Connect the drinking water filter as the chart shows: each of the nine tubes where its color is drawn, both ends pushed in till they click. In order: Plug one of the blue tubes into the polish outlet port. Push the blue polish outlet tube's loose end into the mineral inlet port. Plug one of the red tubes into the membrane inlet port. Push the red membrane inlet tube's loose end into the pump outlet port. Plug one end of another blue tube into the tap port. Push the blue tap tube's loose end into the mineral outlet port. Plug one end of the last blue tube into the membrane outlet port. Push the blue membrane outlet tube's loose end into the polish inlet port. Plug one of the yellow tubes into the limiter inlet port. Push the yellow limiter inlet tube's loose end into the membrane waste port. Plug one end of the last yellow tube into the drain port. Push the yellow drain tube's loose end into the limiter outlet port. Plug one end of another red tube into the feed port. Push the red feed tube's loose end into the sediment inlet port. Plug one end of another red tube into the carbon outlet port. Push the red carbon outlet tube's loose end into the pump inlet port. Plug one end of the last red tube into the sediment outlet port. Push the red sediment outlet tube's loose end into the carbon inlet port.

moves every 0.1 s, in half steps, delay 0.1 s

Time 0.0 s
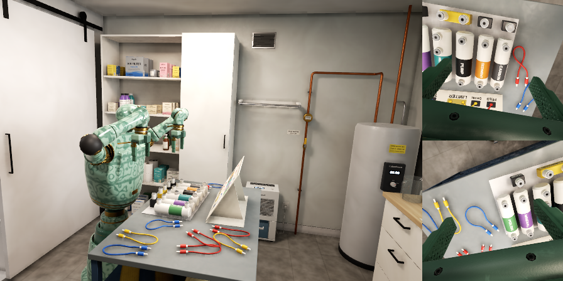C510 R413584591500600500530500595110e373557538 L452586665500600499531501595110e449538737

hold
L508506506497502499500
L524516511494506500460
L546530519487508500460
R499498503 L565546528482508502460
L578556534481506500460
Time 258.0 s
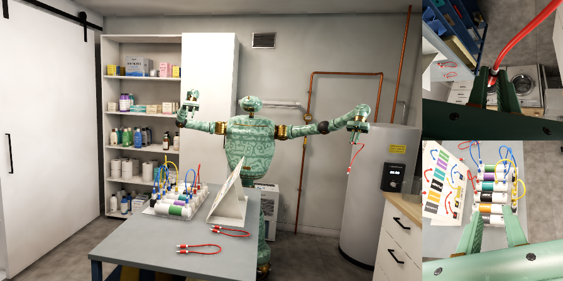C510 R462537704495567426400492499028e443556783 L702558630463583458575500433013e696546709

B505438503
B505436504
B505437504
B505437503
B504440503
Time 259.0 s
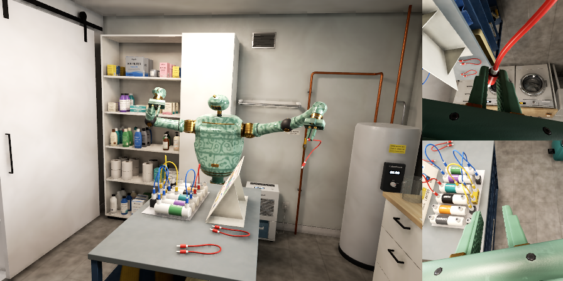C510 R403538711497567426400492497028e383556789 L644557642465583458576499435013e637546721

B502473502
B501481501
B501489500
hold
hold
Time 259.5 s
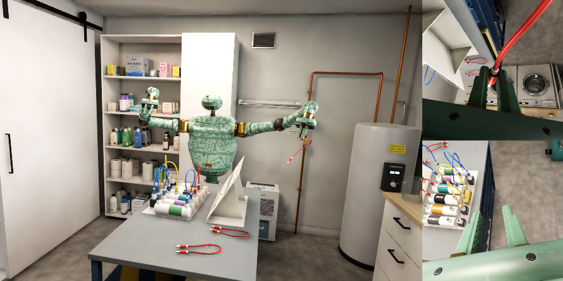C510 R393538712497567426400492496028e370556790 L634557644465583457576499435013e624546724

hold
hold
hold
hold
hold
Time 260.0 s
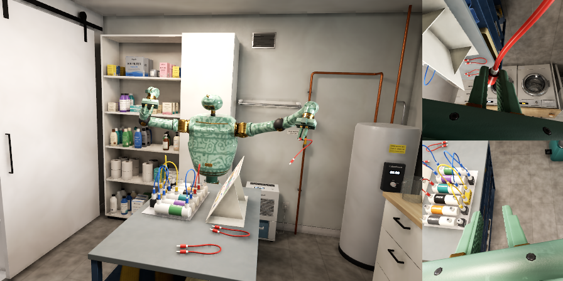C510 R393538712497567426400492496028e370556790 L635557644465583457576499435013e624546724

hold
hold
hold
hold
hold
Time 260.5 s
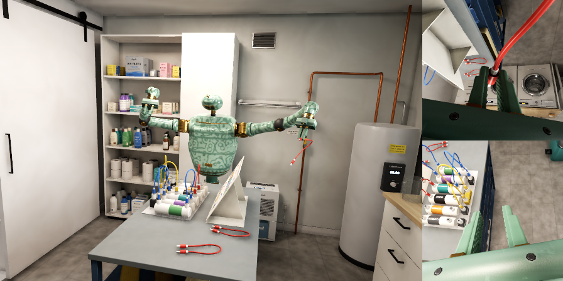C510 R394538712497567426400492496028e370556790 L635557644465583457576500435013e624546724

hold
hold
hold
hold
hold
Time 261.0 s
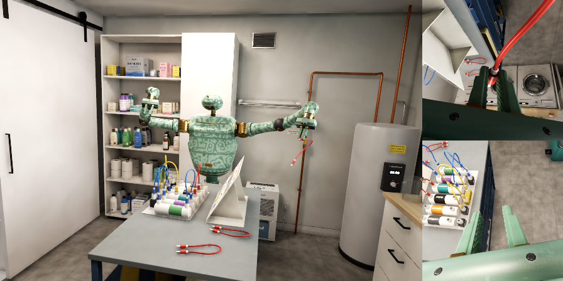C510 R394538712497567426400492496028e370556790 L635557644465583457576500435013e624546724

hold
hold
L485498505499506496500
L467496508500514492500
L457494511498524488500
L452494513497530484500
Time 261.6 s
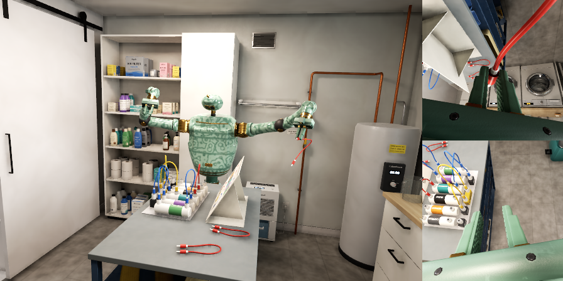C510 R394538712497567426400492496028e370556790 L631557645465585459572496431013e626547725

L446494515497534482500
L444494515496534480500
L444492515496534480500
L440492517497534482500
L438492517495536483500
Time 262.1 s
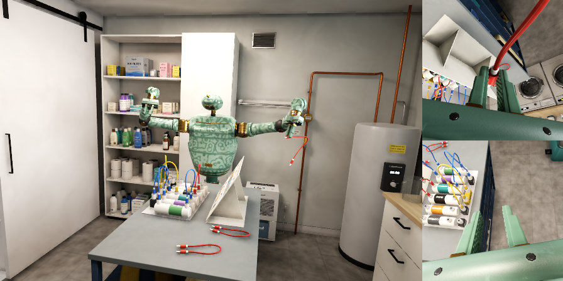C510 R394538712497567426400492496028e370556790 L616555648470589466546482413013e627548726

L438492517495536483500
L438492517495536483500
L436492516495534485500
L434492516495534485500
L434492516495536485500
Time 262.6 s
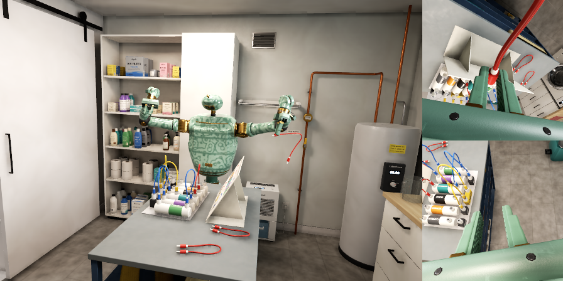C510 R394538712497567426400492496028e370556790 L600554653474592470513472405013e627547726

L434492516495536485500
L434490516495536485500
L435490518493536485500
L435492518493536485500
L436492516494536487500
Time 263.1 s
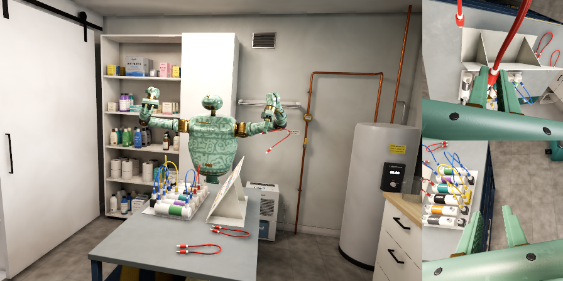C510 R394538712497567426400492496028e370556790 L582552657478594473477468408013e623544723

L436492516494536487500
L434494516494536487500
L434494516494536487500
L436494516493538490500
L436494516493538490500
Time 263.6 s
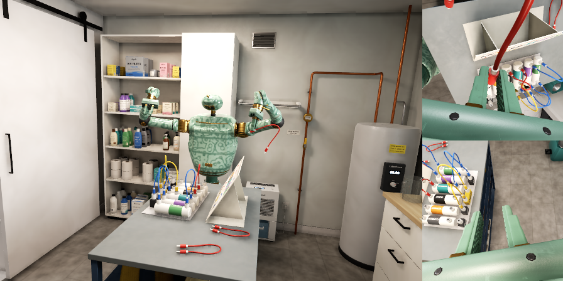C510 R394538712497567426400492496028e370556790 L565550661481595474444468423013e617540718

L438496515493536492500
L438496515493538492500
L438496515493538492500
L438498517493538492500
L442500514491536492500
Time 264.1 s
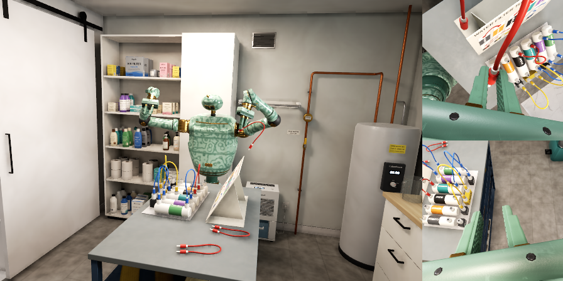C510 R394538712497567426400492496028e370556790 L546549666480595474417470453013e609537712

L442500514491538492500
L443500513492538494500
L443502513492538494500
L445504513492538494500
L445504513492538496500
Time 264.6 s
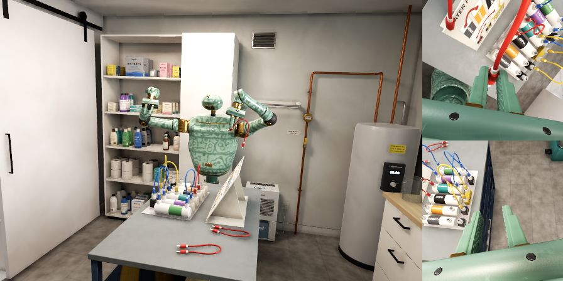C510 R394538712497567426400492496028e370556790 L533550669478594474405473483013e602535709

L447506512492538496500
L449508512491538497500
L449508512491538497500
L451510511491538499500
L451512511489538499500
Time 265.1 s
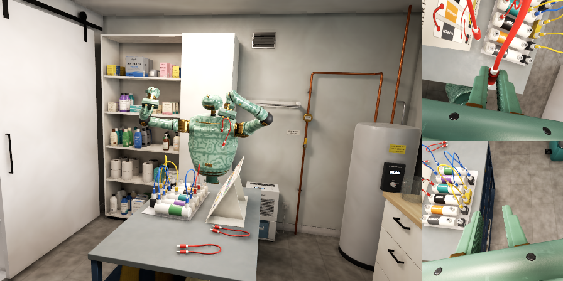C510 R394538712497567426400492496028e370556790 L518552672473593475404478519013e595535705

L453512511490536501500
L452514509490536501500
L452516509490538501500
L452518509490538501500
L452518509489538504500
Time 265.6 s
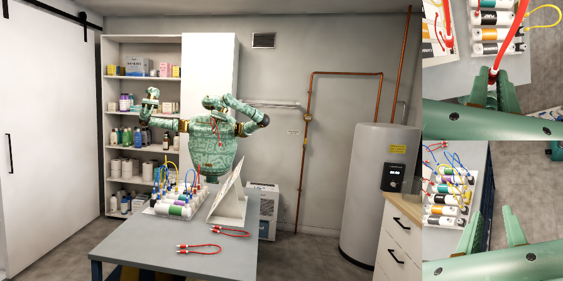C510 R394538712497567426400492496028e370556790 L506556674465591477417481552013e589538702

L454522508489538504500
L454524508489538505500
L454526508489538505500
L452528509488538508500
L452530507488536510500
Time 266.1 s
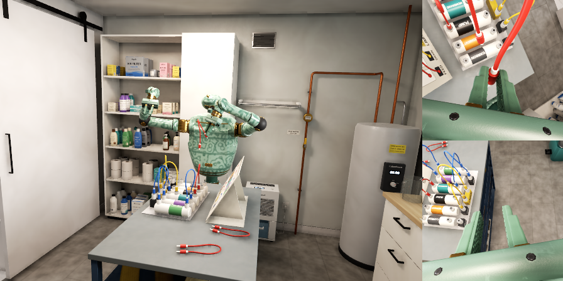C510 R394538712497567426400492496028e370556790 L492563676454587483444486581013e582545698

L452534507488536510500
L450538507489536512500
L449540505490534514500
L447546506490534516500
L445552505489534518500
